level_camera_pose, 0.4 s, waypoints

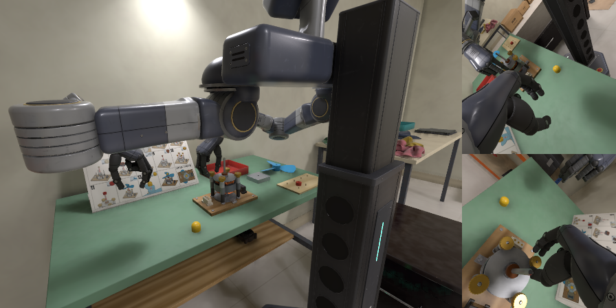R -77 268 769, 6 99 11, -80 11 -59, 27, tips 15 26 124, 24 68 126, 7 68 126, -10 40 66, -21 40 59. L -286 235 576, -1 100 0, -96 0 -28, 40, tips 15 -19 124, 24 -74 125, 7 -74 125, -10 -40 66, -22 -39 59. Base. Camera 388, 0 26 97, 100 2 0
R481567442506599511420511441027t500500500i500500500m500500500r500500500l500500500 L429559394499600500404500472040t500500500i500500500m500500500r500500500l500500500 B500500500

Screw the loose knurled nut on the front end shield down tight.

R481569442506599510420511442025t500502500i500497500m499497500
